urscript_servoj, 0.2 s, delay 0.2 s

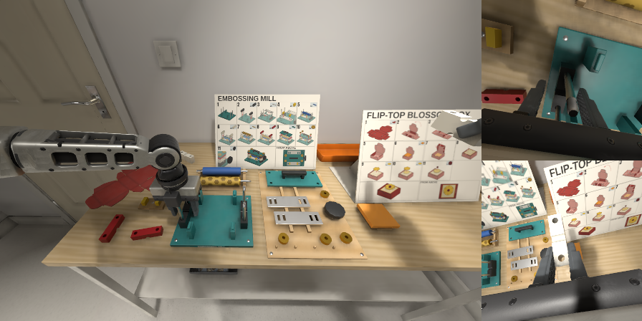R joints 123 95 -80 125 -88 93 30, 368 -394 316, 63 0 -78, 0 -100 0, 20. L joints 97 42 -110 110 89 -74 66, 410 161 37, 0 0 -100, -1 -100 0, 51. Torso joints 356. Base. Head 0 37. Camera 127 0 438, 80 0 -61, 0 -100 0
servoj([2.1433, 1.6530, -1.4027, 2.1741, -1.5311, 1.6147, 0.5251]) # right
rq_move(209) # right
servoj([1.6884, 0.7368, -1.9143, 1.9171, 1.5611, -1.2895, 1.1554]) # left
rq_move(136) # left
set_torso([0.356])
set_base([0.000, 0.000, 0.0000])
set_head([-0.0011, 0.6505])

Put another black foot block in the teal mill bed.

servoj([2.1439, 1.6543, -1.4021, 2.1751, -1.5307, 1.6148, 0.5249]) # right
rq_move(255) # right
servoj([1.7271, 0.7460, -1.8836, 1.9255, 1.6057, -1.3348, 1.1466]) # left
set_base([0.000, 0.000, 0.0001])
set_head([-0.0037, 0.6507])
